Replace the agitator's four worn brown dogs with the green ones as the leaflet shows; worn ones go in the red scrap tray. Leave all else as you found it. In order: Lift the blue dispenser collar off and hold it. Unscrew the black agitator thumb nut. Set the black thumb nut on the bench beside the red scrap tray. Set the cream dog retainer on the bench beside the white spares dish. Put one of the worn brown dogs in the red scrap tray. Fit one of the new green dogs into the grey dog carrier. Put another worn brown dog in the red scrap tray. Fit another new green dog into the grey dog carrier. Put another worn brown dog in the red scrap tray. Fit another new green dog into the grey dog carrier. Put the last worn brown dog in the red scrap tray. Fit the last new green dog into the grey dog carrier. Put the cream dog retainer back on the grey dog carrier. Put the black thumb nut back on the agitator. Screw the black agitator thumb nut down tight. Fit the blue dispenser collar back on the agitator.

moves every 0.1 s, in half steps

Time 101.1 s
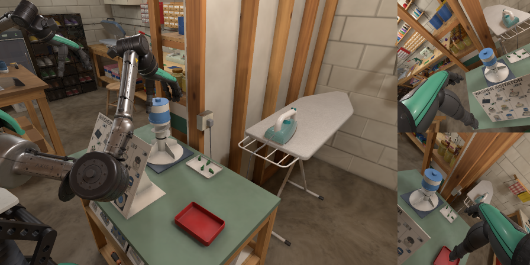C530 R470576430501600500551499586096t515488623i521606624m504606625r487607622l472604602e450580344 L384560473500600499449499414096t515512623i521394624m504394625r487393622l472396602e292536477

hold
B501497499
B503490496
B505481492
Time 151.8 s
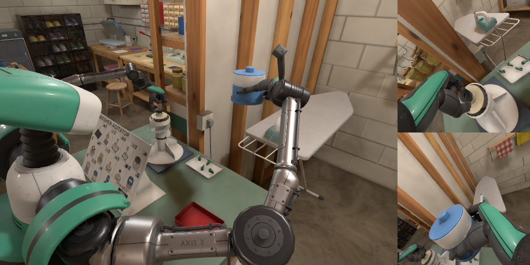C530 R545563432440537571577501564091t516489624i521596626m504595626r487593622l472594607e526587312 L452617511500600499429499429015t514474624i515432625m506456570r490460562l479461556e356575463

L499496498502398499500m500500497r500500497l500500498e545460497
L500496497503396500500
L500496497503394500500m500500497r500499497l500500498
L502496499503394500500e596466491
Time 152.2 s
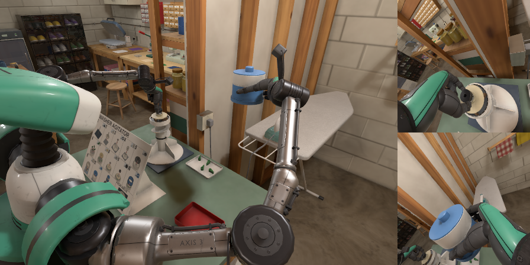C530 R545563432441537571577500564091t516489624i521596626m504595626r487593622l472594607e526587312 L452617510501600499488499401015t515474624i515432625m506456567r490460559l479461554e368567462

L502496499501396502500m500500497r500499498l500499498
L502496499501396502500
L502496499501396502500m500499498r499499498l500499499e610506483
L502496499501418502500
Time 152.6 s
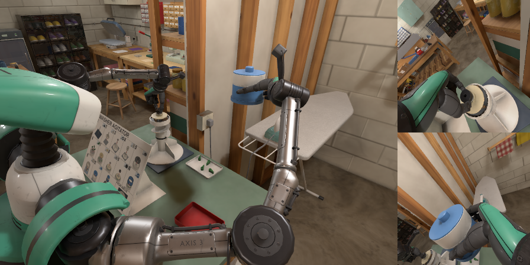C530 R545563432441537571577500564091t516489624i521596626m504595626r487593622l472594607e526587312 L452617510501600499569499427016t515474624i515432625m507456564r490459557l479460552e390565460

L500494497501460502500
L500494497m500500499r500499499l500499499
hold
Rt500535504
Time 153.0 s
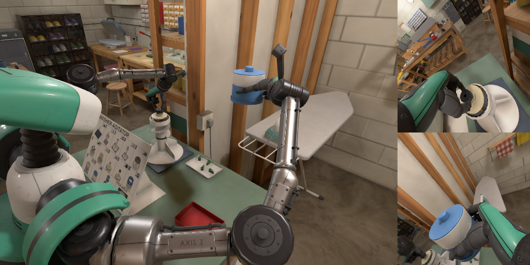C530 R544563432441537571577500564091t516489624i521596626m504595626r487593622l472594607e526587312 L452617510500600499580499440016t514474624i515432625m507455563r490457556l478458551e396566459

L502496499503522500500t501493498i501509498
L500496500501564502500t499500500i500501500m500500501l500501501e437484509
L497496500500592500500t500501500i500499500r500501500
L497496500500602500500t500502500i500499500e397496512
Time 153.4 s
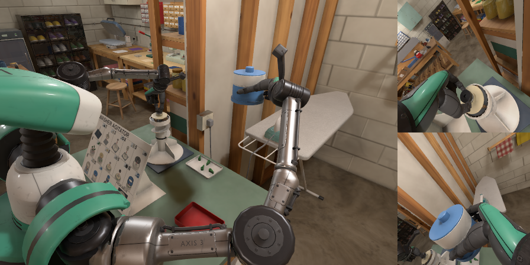C530 R545563432440537571577500564091t515489623i521596626m504595626r487593622l472594607e526587312 L452617511500600500550500413018t514476624i514430626m507455563r490457556l478459551e384564461

L497498500499604498500t500502500i500498500
L497500500499604498500t499502500i500498500
L497502500500602500500e412534506
L497500500500602500500t500502500m500501505r500501502l501501502
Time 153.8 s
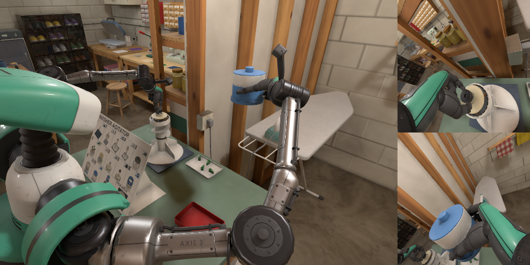C530 R545563432441537571577501564091t515489623i521596626m504595626r487593622l472594607e526587312 L452617510499600500475500403022t514478624i514428626m507455563r490458556l478459551e364569462

L497500500499602498500i501499500m500500506r500501506l501501505
L498500501499600498500m500500506r500501505e461534501
L500500503499598498500m500500506
L500500503497598500500r500500505l500500502
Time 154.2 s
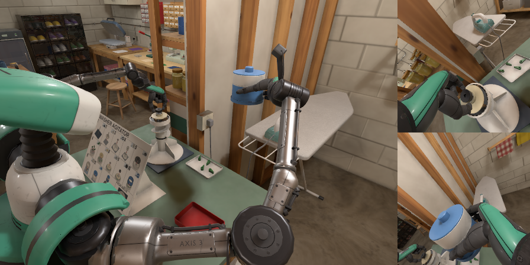C530 R544563432441537571577500564091t515489623i521596626m504595626r487593622l472594607e526587312 L452617511499600500415500447023t514479624i515427626m507456570r490460561l478460556e355576463

L498500501497600500500m500501504
L500500500497602500500r500500504l500500502
L501500502497602500500t501496501i500505500l501500503e577510513
L503500500497604500500t501496500i500506500
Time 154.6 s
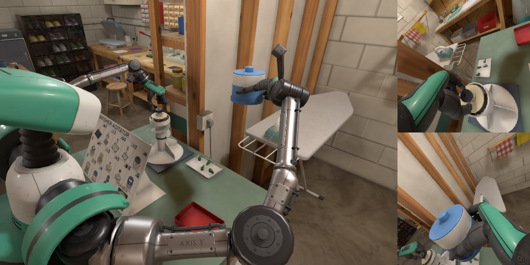C530 R544563432441537571577500564091t515489623i521596626m504595626r487593622l472594607e526587312 L452617511499600501402499519022t515479624i515427626m507457574r490460566l478461558e366580466

L502500499496572498500t501495500i500506500
L500502497497492500500t500495500i500500499e490498497
L496500498501426502500t500497499i500504499
L493498498502400499500t500490498i501509498m500500498r500500498l500500498
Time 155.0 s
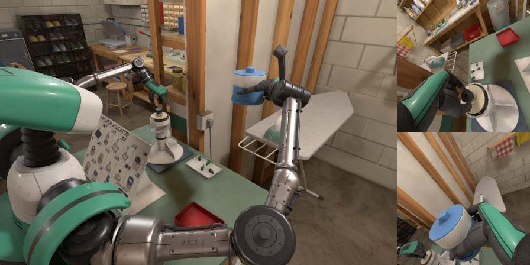C530 R545564432440537571577501564091t515489623i521596626m504595626r487593622l472594607e526586312 L452617511499600500405499532017t515476625i515430625m507457574r490460566l479461560e368580466

L496498495502396499500t502486496i502517496m500500497r500500497e421488484
L500500497502398499500t503486496i503519495m500500497l501500497
L500500497502400499500m500500497r500500497l501500497e469474486
L499498496500400497500t504486497m500500497r500500497
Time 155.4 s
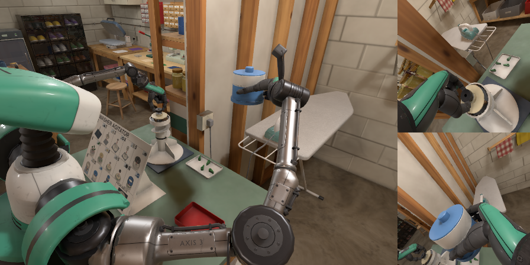C530 R545563432440537571577501564091t515489623i521596626m504595626r487593622l472594607e526587312 L452617511499600500413499450015t513474624i516431625m507457571r490460563l479460557e355576463

L499498496502400499500i501517496m500500497l500500498
L500498497500398500500m500500497r500500497l500500498
L502498496501396502500
L503498498503394500500i502517495m500500497r500499497l500499498
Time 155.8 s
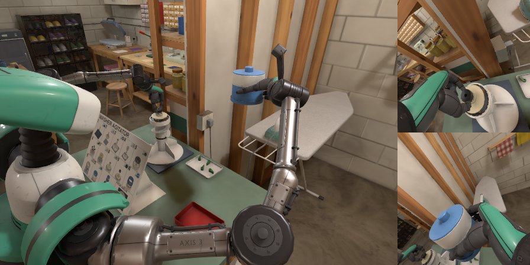C530 R544563432441537571577500564091t515489623i521596626m504595626r487593622l472594607e526587312 L452617511500600499471499404015t514474624i515431626m507457567r490460560l479460554e362570462

L503498498503394500500
L502498499501396502500t504485496m500500497r500499498l500499498
L503498498501396502500e608486487
L504498499501394502500
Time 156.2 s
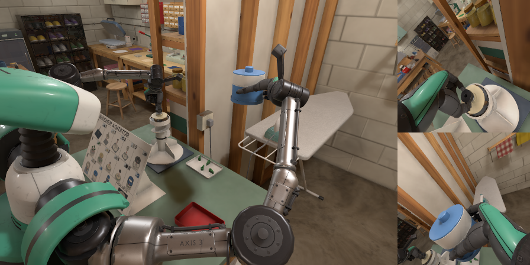C530 R544563432441537571577500564091t515489623i521596626m504595626r487593622l472594607e526587312 L452617510501600499538499407015t514475624i515432625m507457565r490459557l479459552e382565461

L504496499501414502500t503489497i502511497m500499499r500499499e593502481
L503498500501490502500t501497499i501503499m500500501r500499500
L500498500503564500500t500501500i500499500m500500501r500500501l500500501e438486507
L497496500500598500500t500502500r500501501
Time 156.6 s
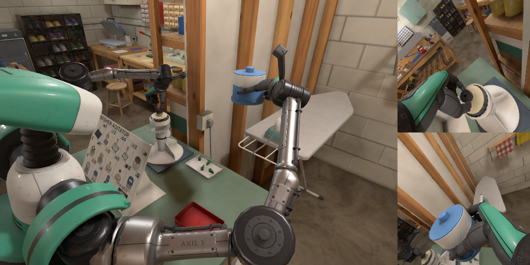C530 R545563432440537571577501564091t515489623i521596626m504595626r487593622l472594607e526587312 L452617510500600500557500418017t515475624i515430625m507456564r491458557l478459552e386564460

L497498500500604500500t499502500i500499500
L497500500499602498500t499503500i500498500e400518510
L499500498499602498500t500504500i500497500
L500498500500604500500t500503500
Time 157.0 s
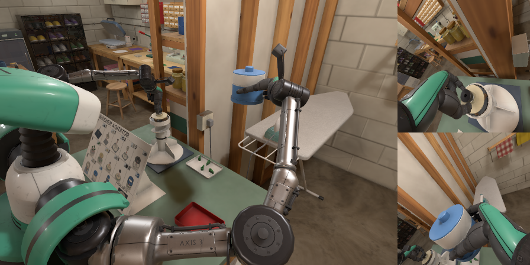C530 R545563432441537571577500564091t515489623i521596626m504595626r487593622l472594607e526586312 L452617510500600499483499402021t514478624i514428625m507456565r491459558l478459553e365568462

L498500501500604500500m500500505r500500502l500500502e433538500
L498500501499600498500m500500506r500502503
L498500501499598498500t501500500i501500500m500500506r500501505l501502503
L500500503499598498500m499500505l501502503
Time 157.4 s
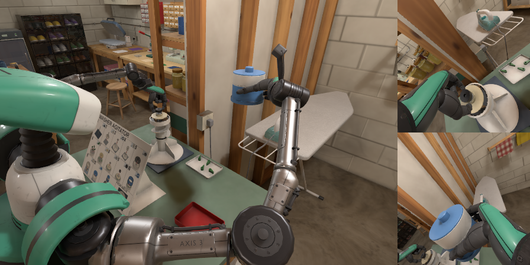C530 R544563432441537571577500564091t515489623i521596626m504595626r487593622l472594607e526587312 L452617510499600500419499441024t514480624i514426625m507457570r491461561l478460555e355576463

L500498503497598500500l500501504
L500498503497600500500m500500503r500500502l500500503e545514514
Rt499535504i499480501 L500500500497602500500t500499500i500502500r499499503l500500503
L500500500497604500500t500496500i500505500
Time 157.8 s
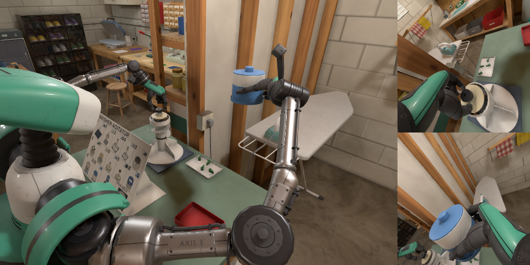C530 R544563432441537571577500564091t515489623i520596626m504595626r487593622l472594607e526587312 L452617511499600501401499511023t515480624i515427625m506457574r491460564l479461559e364579466

L503500500497600500500
L503500498498566497500t500496501i500501500
Lt500497501i500499500
L496498498498504501500t500498499i500504499l500500499
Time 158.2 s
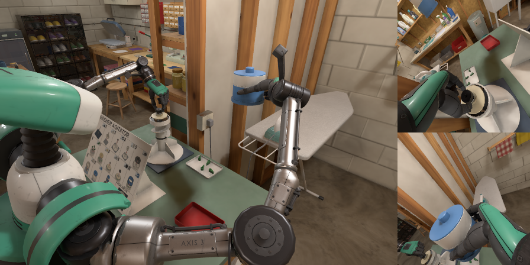C530 R545564432441537571577501564091t514489623i520596626m504595626r487593622l472594607e526587312 L452617511501600500417501556019t515477625i515429626m507457574r490460566l479461560e380581467

Lt501492498i501511498m500500498r500500498l500500498
Lt501487496i502516496m500500497r500500497l501500497
L500500500501494502500t501486497i502516496m500500497
Re500502500 L498500501501460502500t501485497i502516496m500500497r500500497l501499497e444490499
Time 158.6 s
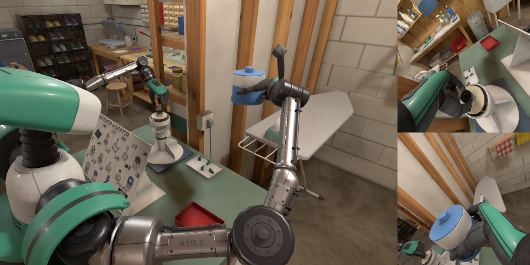C530 R545563432441537571577501564091t514489623i520596626m504595626r487593622l472594607e526587312 L452617511500600500417500555016t515475624i516432625m507457572r490460563l479461557e380581467

L496500501501422502500t501485496m500500497r500500497
L494500499502402499500i501514496m500500497l501500498
L494500499502396499500m500500497r500500497l500500498e408486484
L497500500502396499500
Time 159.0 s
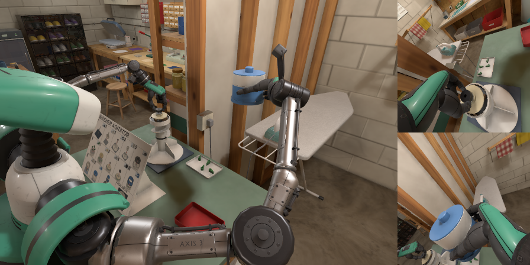C530 R544563432441537571577500564091t514489623i520596626m504595626r487593622l472594607e526587312 L452617511499600500400499492015t514474624i515431625m507457568r490460560l479460555e360579465

Rt501535504 L499500498502398499500t502487497i502517496m500500497r500499497l500500498
L499500498502400499500m500500497l500499498
L497500500502402499500e507468492
L497500500502400499500m500499498r500499498l500499498
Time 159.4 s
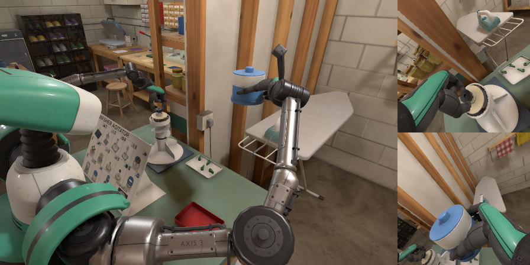C530 R545563432440537571577501564091t514489623i520596626m504595626r487593622l472594607e526587312 L452617511500600499432500427015t514474624i515431625m507456565r490459558l478459552e356574462

L499500498501396502500
L499500498501396502500
L499500498501396502500m500499499r500498499l500499499
L499500498501396502500
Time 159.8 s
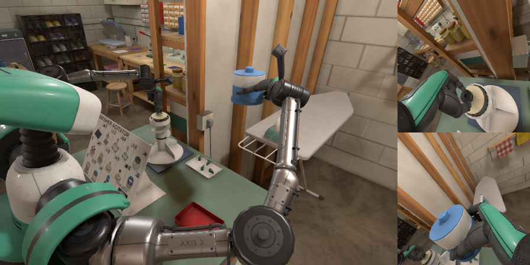C530 R545563432441537571577501564091t514489623i520596626m504595626r487593622l472594607e526587312 L452617510501600500502500400016t515474624i515432625m507455563r490458556l478459551e369567462

L500498497501396502500
L502500499500396503500
L502500499498398501500e612500479
Rt502535504 L500498497500428500500
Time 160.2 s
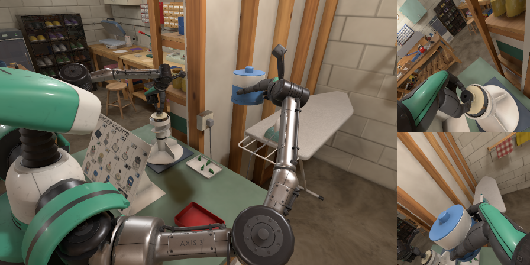C530 R545563432441537571577501564091t514489623i520596626m504595626r487593622l472594607e526587312 L452617511500600500565499424016t514475624i515432625m507455563r490457556l478458550e391566460

L500494497501470502500
L500494497
L500492497
L500492497
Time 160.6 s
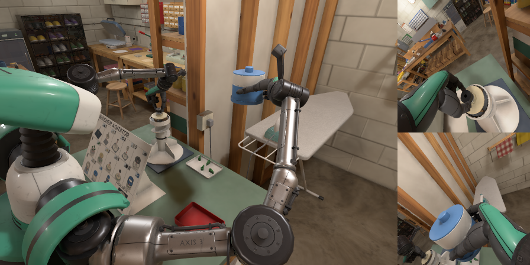C530 R544563432441537571577501564091t515489623i520596626m504595626r487593622l472594607e526587312 L452616511500600500581500441016t514475624i515432626m507455563r490457556l478458550e396566459

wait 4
L500498497
L500500497t501490498i502512497
L500500497t501497499i501504499
Lt500501500i500499500
Lt500502500i500499500
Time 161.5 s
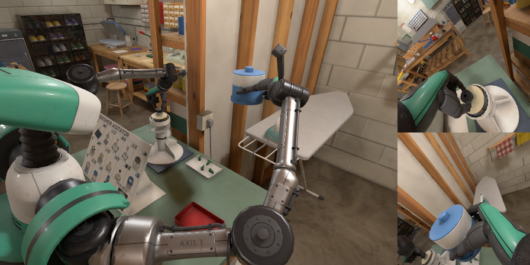C530 R545563432441537571577501564091t515489623i520596626m504595626r487593622l472594607e526587312 L452617510500600500580500440019t514476624i515429626m507455563r490457556l478458550e396566459

Lt500502500i500499500
L499500498t500503500i500499500
Lt500504500i500497500
Lt500503500
hold
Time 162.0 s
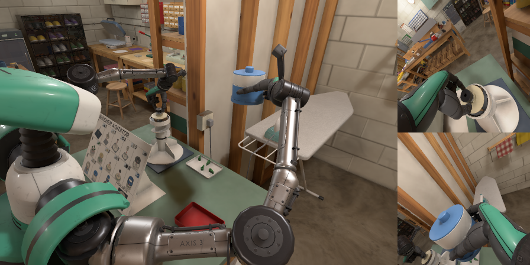C530 R545563432441537571577501564091t515489623i520596626m504595626r487593622l472594607e526587312 L453617510500600500580500440024t514479624i515426626m507455563r490457556l478458550e396566459

Lm500501505r500502504l501502504
L500500500500506500500t501500500m500501506l500501503
L498500501500546500500m500500506r500502507l501502506
L497498500500588500500m499500506l500501503e408484514
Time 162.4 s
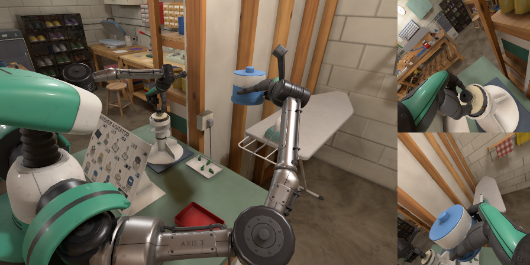C530 R545563432440537571577501564091t515489623i520596626m504595626r487593622l472594607e526587312 L453617511500600500564500423024t515480624i515426626m507456569r490459561l478460555e392566460

L494498499499608498500m499501505r500500503l501502503
L494498499499612498500i500501499m500500502r500500502l501501503
L497498500500612500500m500500502r500500502e392522508
L499500498500612500500i500501500l500500502
